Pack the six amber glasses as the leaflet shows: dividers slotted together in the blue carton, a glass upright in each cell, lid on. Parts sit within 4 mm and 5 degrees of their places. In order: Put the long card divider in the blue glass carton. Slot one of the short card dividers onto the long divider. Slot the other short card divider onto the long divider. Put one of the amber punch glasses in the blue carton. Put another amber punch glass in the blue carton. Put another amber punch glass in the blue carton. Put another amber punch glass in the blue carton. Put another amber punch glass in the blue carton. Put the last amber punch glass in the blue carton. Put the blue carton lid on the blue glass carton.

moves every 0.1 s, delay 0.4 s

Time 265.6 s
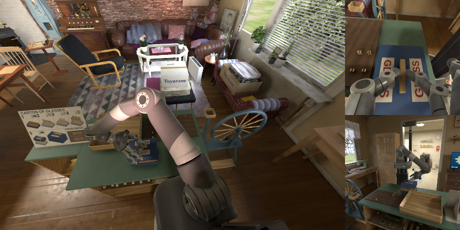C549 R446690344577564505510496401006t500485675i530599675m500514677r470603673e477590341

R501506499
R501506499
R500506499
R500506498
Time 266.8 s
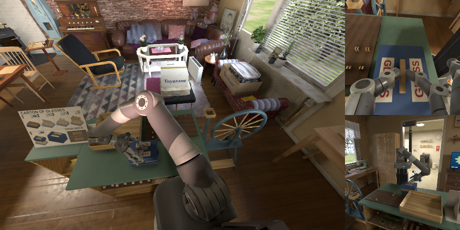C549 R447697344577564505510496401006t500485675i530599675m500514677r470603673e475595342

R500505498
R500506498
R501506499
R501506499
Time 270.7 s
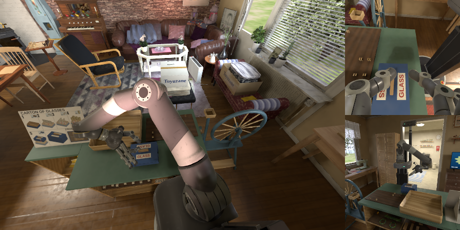C549 R446670337576565505510496401024t500475676i530625657m500523678r470621660e480576336

hold
Rr500501499
R501502499
hold
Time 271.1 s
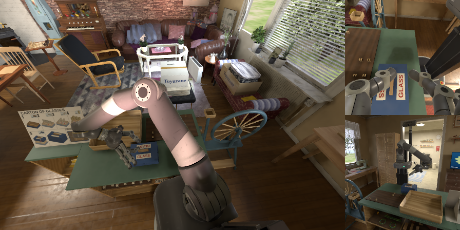C549 R446669336577564505510496401024t500475676i530625657m500523678r470624658e480575335

hold
hold
hold
hold
hold
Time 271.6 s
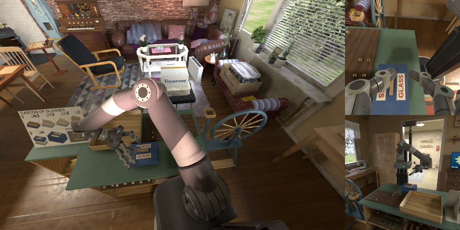C549 R446669336577564505510496401024t500475676i530625657m500523678r470625657e480575335

hold
hold
hold
hold
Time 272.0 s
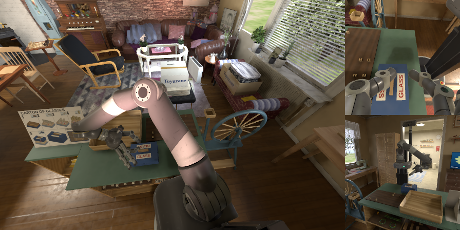C549 R446669336577564505510496401024t500475676i530625657m500523678r470625657e480575335

hold
hold
hold
hold
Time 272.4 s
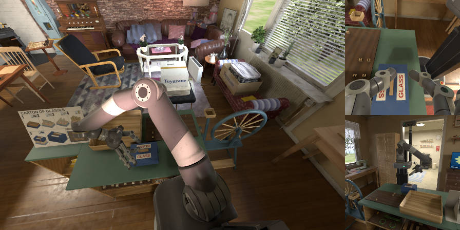C549 R446669336577564505510496401024t500475676i530625657m500523678r470625657e480575335

done
